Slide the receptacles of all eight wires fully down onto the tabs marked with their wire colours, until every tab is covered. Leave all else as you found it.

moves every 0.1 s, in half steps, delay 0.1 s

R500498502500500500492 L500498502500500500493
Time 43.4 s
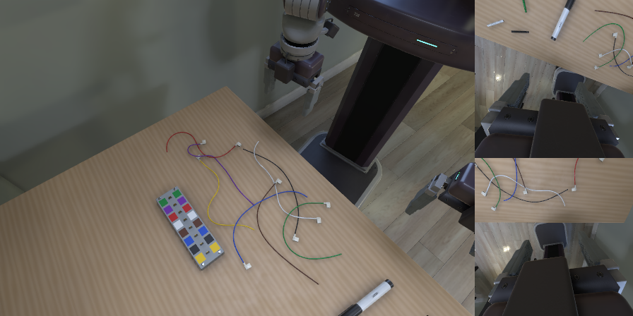C557 R526616363500600500426500567094e544500398 L582614287500600499426500567094e606505328

R492486499498506502500 L487490509498498502500
R478464494494516501485 L466476519496496504488
R463440491492526503500 L443458529494494503500
R451420488488536505484 L422444539493490507487
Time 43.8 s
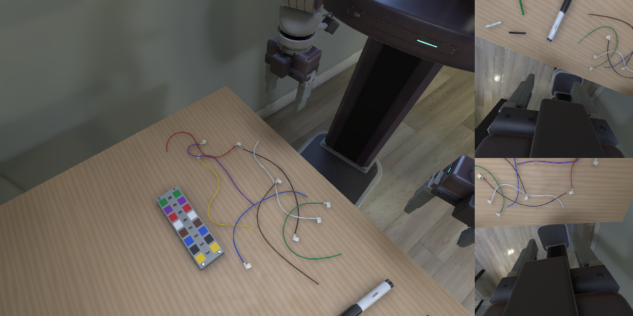C557 R520606361497600495436502577057e544497402 L573607291497600496423501564063e604502333

R441406483485542507500 L410438546493488509500
R437400480485542507484 L403434550493486511487
R435398480485542507500 L399432549493486513500
R435398480484544505489 L397432549495486516486
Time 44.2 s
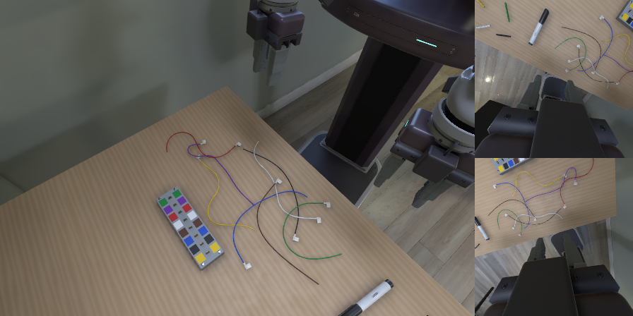C557 R509588357491599487459509591039e545489411 L555595300491599490418498557049e600496344

R441404481484540505500 L397432549499484516500
R449420483488532505495 L397432549501482516492
R461440487490524503500 L408438546501484516500
R475458490492516501500 L422448539501486514496
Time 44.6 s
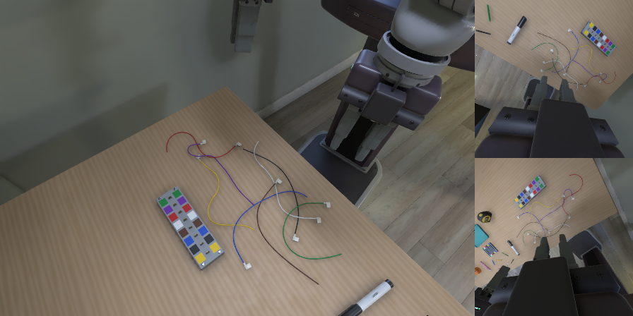C557 R497571354485597479483518597023e545486415 L534582310482597487412490547027e596494352

R486474495496510502500 L441458529501490512500
L458470520501492508500
R502496500 L477482512501496506500
L492492505
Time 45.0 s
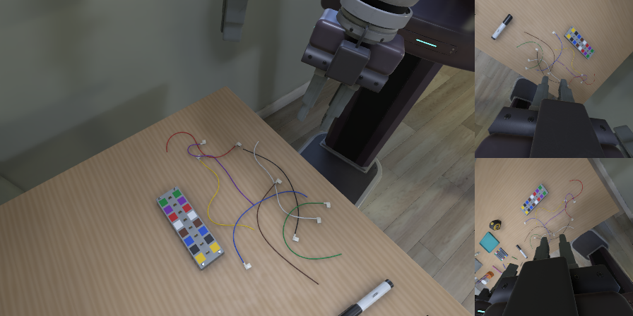C557 R495567353483596478487519597023e545486415 L524575315476596486410484541023e593494355

hold
hold
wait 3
R504496502 L504498502
hold
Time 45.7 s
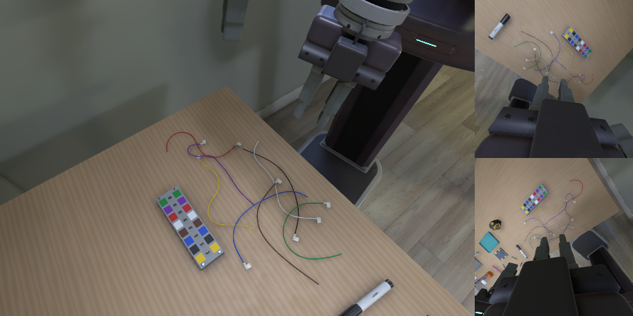C557 R495567353483596478487519597023e545486416 L524575315476596486410483541023e593494355

hold
L504498500
hold
R502500500
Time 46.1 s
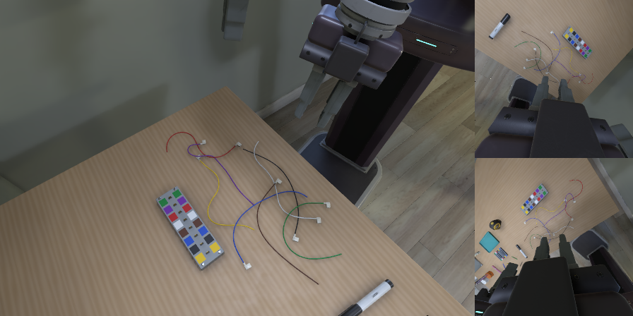C557 R496567353483596478487519597023e546486416 L524575315476596486410483541023e594494355

R502506500e500508498 L502504502e498508500
R502516502e500518498 L502516502e498518500
R502526502e500530500 L502528500e498532500
R502536500e500538500 L502538500e498540498
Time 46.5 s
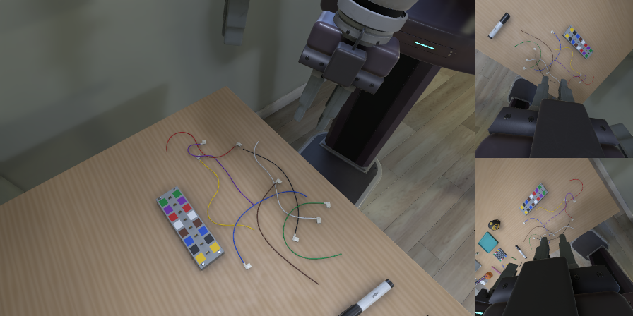C557 R496571353483596478487520597023e545489416 L524578315476596486410483541023e594498355

R502548500e498544498 L502546500e496544498
R502550500e498544496 L502548502e496544498
R502544502e498542498 L502544502e498544500
R504538502e500540500 L502540502e498542500
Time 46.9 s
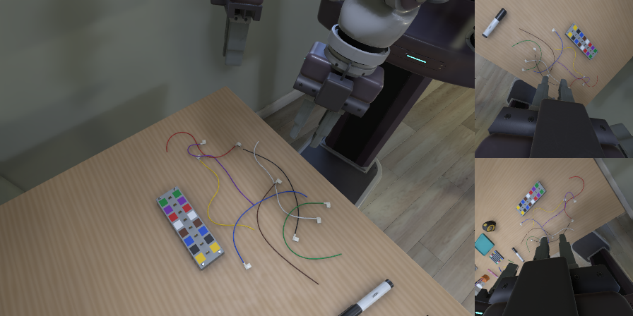C557 R495581353483596478487519597023e545499415 L524589315476596486410483541023e593507354

R504538502e500540500 L502538500e498542500
R502536502e500540500 L502536500e498540500
R502538500e498542498 L502538500e498540500
R502538500e500540498 L502538502e498540500
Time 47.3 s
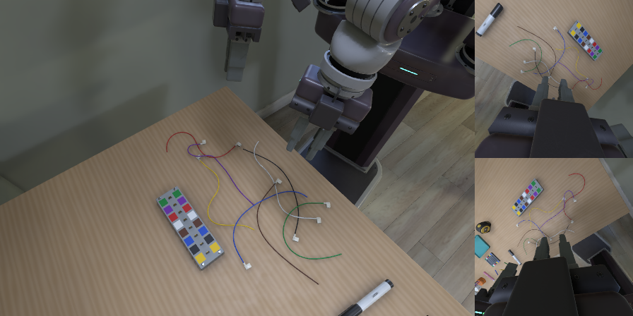C557 R496590353483596478487520597023e545507415 L524597315476596486410483541023e593515354

R502536502e500540498 L504536502e500540500
R502536502e500540500 L502536502e500540500
R502540502e498540498 L502538500e498542500
R502538500e500540498 L502536500e498542500
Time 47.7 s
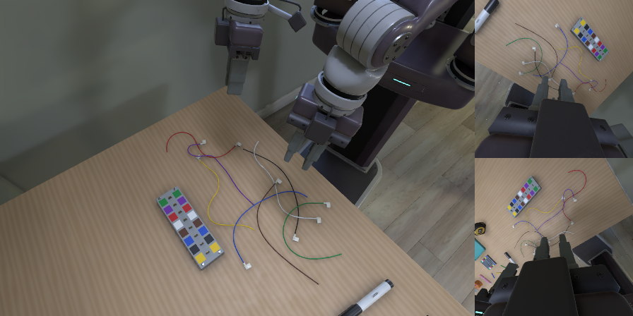C557 R496598353483596478487519597023e545516415 L524606315476596486410483541023e593524354

R502538500e500542498 L502538500e500542500
R502538500e500542500 L502540502e498542500
R502538502e500542500 L502538502e498542500
R502538502e500542500 L502538500e498542500
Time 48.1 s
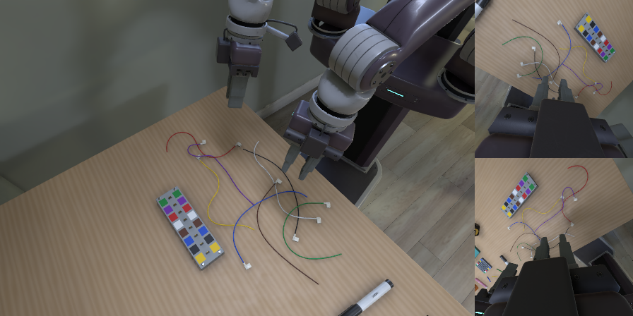C557 R496607353483596478487520597023e545524415 L524614315476596486410483541023e593533354

R502536500e500542500 L502536500e500542500
R502530500e502540500 L502530500e502540500
R502520500e502530502 L502520502e502530502
hold
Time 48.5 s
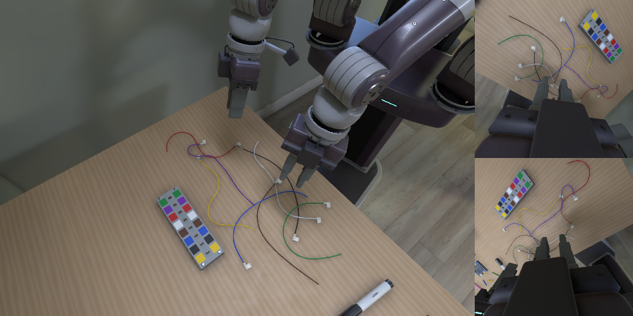C557 R496614353483596479487519597023e546532416 L524621315476596486410483541023e594541355

hold
L502500500
hold
hold
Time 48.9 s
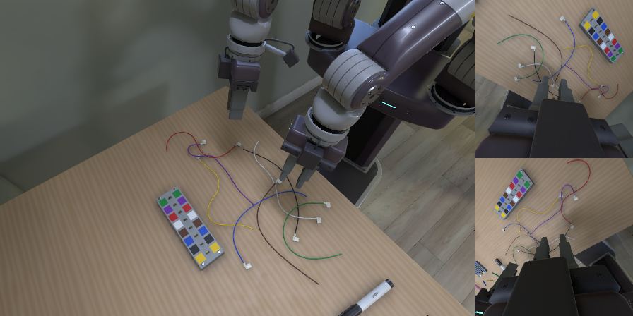C557 R496614353483596478487519597023e545533416 L524622315476596486410483541023e594541355

R502502498492516495500 L518514500502494496500
R505504494483536488500 L536530499507488493500
R505508490476554478500 L552546499509482489500
R507510487470564471497 L562556499511478485497
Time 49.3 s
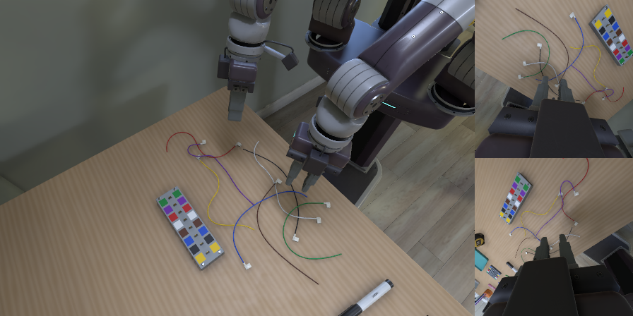C557 R496616351487595470519532593021e545533416 L532629315483598489406487531023e594541353

R505510484469572465500 L570564498514474483500
R506510482469576459500 L575566497514472483500
R508512483470576455500 L566560498511476485500
R508512483472572451500 L554548499509480487500
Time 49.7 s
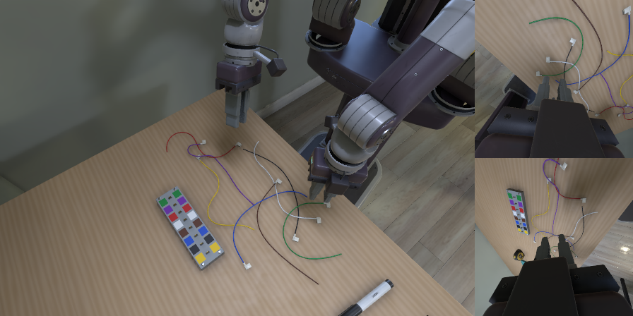C557 R497618348493590457568536564020e543534417 L545642314494600496401495514020e594544349

R505510484474570448500 L540534500507484491500
R506510482475570444500 L528522500505490492500
R508510483479568440500 L514512501
R508512483482564436497 L506504501500498498500
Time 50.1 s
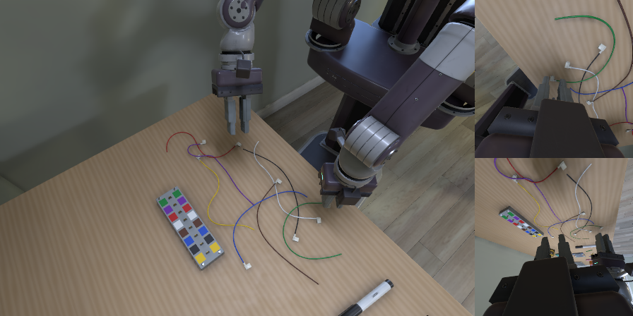C557 R498621344503582443599507515020e539536417 L551647314500600500400500506020e593546346

R506512482484562434500
R506510482486558433500
R505508484491548439500
R505508488494538449500
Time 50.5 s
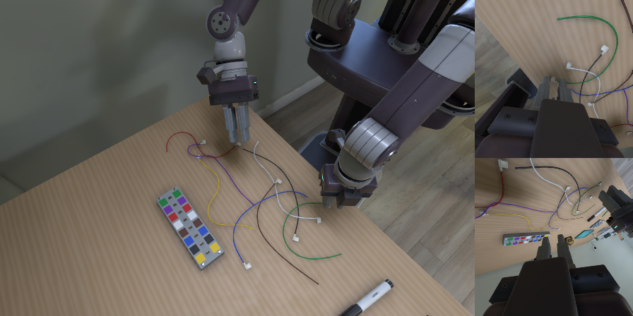C557 R499623340515571431585455472017e533540415 L551647314500600500400500505020e593546346

R505506492495528461500
R505502494496518474500
R504500498499508488500
hold
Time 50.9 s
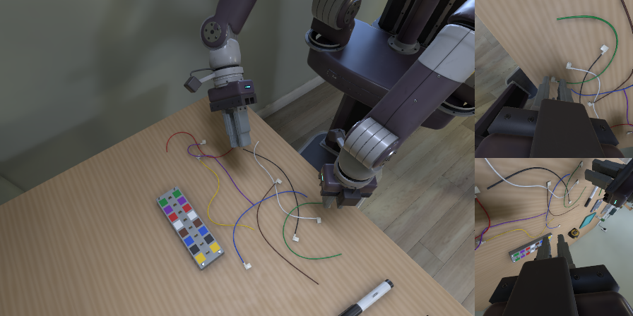C557 R499624339518567428573442464017e530541414 L551647314500600500400500505020e593546346

R502498500500500500500
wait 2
R502498502 L500506500
L500514498
L502520498500498502500
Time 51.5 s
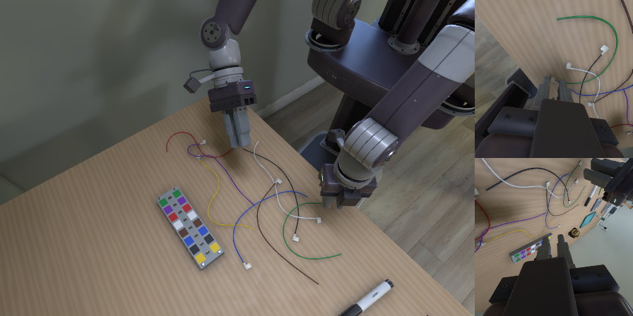C557 R499624338518567428572441464017e530541414 L551648313500600500400500505020e593547346

L502522496
L502520496
L500516496
L500512496
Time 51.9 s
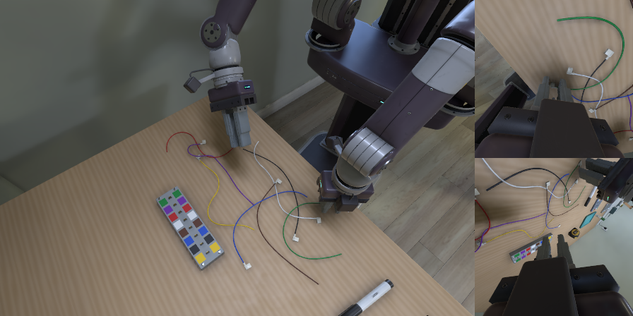C557 R499624338518567428573441464017e530541414 L551653312500600500400500504020e591550344

L500506498
L502502500500500500500
hold
hold
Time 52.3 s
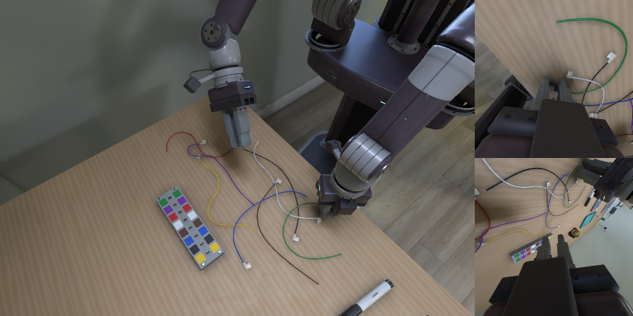C557 R499624339518567428573441464017e530541414 L551655312500600500400500504020e591551343

L500500498
L500504496
hold
hold
hold
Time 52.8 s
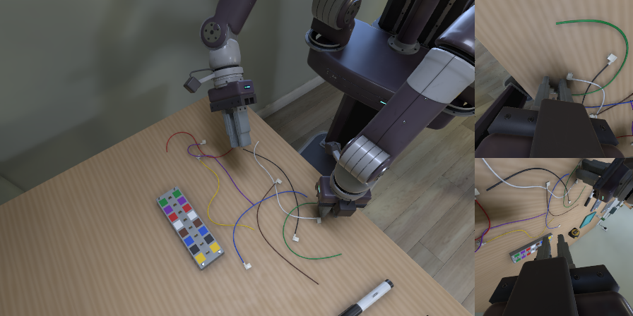C557 R499624339518567428573441464017e530541414 L551655311500600500400500504020e591551343

L502502498
L502504498
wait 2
L502504498500500500488
hold
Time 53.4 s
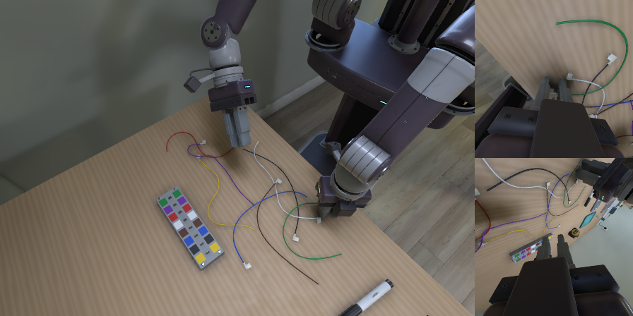C557 R499624339518567428573441464017e530541414 L551655311500600500400500505020e591551343

L502504498
hold
hold
hold
R521496492500494500500 L498478500500498504500
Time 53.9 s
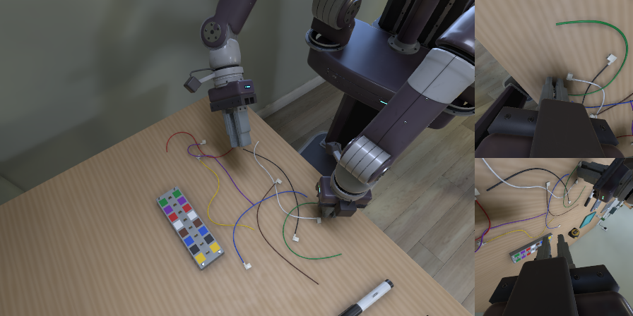C557 R499624339518567428573441464017e530541414 L551655311500600500400500505009e591551343

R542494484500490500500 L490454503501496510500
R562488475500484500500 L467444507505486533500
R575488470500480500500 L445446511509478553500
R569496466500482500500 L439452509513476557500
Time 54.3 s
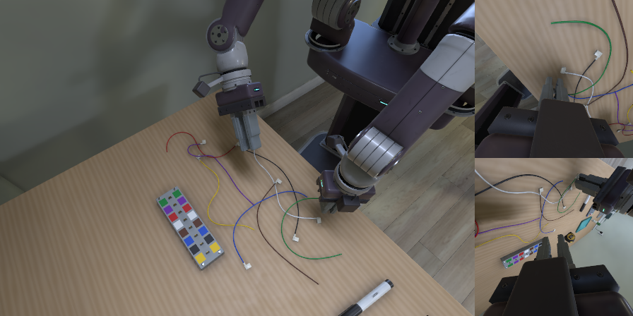C557 R509623334524567430576442470017e534540411 L545647312483599502401483497009e597545345

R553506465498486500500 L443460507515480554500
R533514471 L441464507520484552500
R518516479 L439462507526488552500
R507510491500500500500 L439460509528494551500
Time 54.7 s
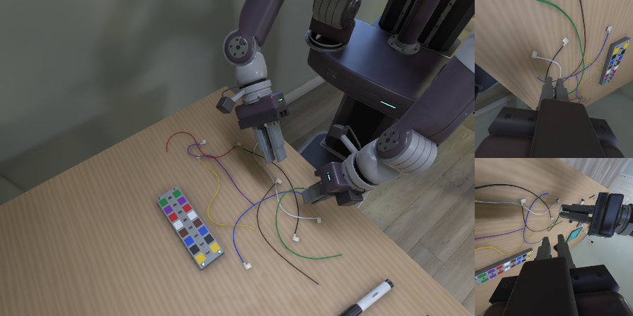C557 R519625327530567432578442477017e536542407 L531638314443582511419446478009e601545344

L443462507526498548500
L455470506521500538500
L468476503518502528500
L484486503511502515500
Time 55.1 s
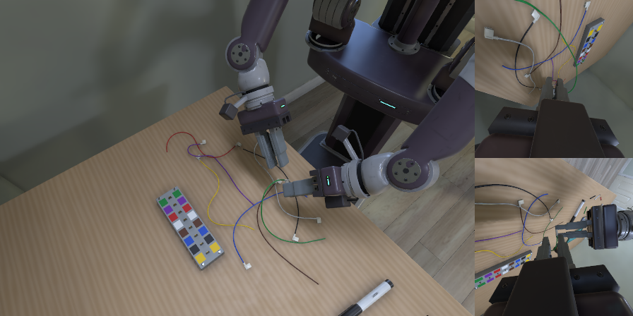C557 R519626326530567432578442477017e536542406 L522632315425563521434431469009e600550340

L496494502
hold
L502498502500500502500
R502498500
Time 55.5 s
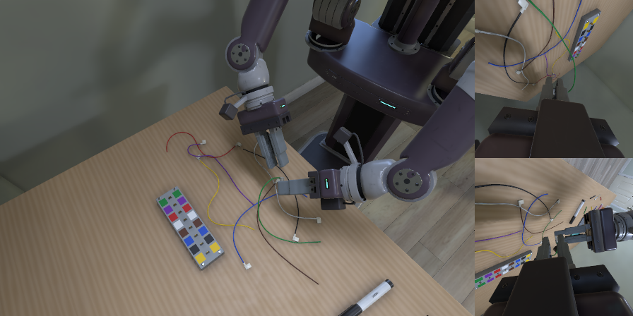C557 R519626327530567432578442477017e536542406 L520631315423559523437430467009e600551339

hold
R502500500500500500506
R504504496
R507508493
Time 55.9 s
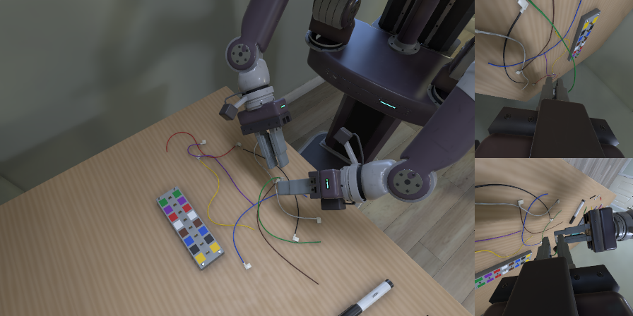C557 R519626326530567432578441477023e536543406 L520631315422558523437429467009e600551339

R509512487
R511514485
R509512487
R507510491
